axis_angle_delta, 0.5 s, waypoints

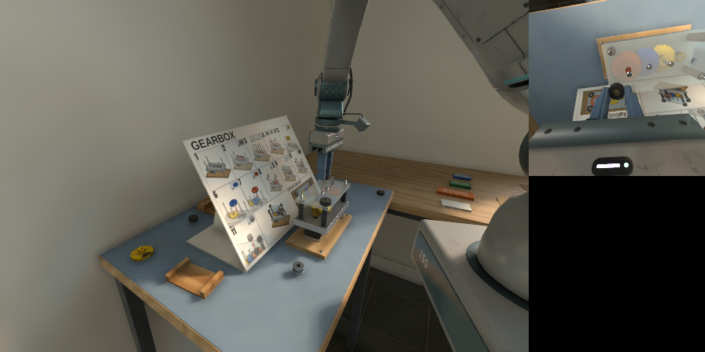R 346 -329 985, 1 1 -100, 39 92 1, 23. Base. Camera 345 320 1231, 24 -90 -37, -97 -25 -1

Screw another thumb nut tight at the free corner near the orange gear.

position: 0.0 0.0 0.2; rotation: 0.00 0.00 1.00 0.5; gripper: 3.5
base: 0.0 0.0 0.0
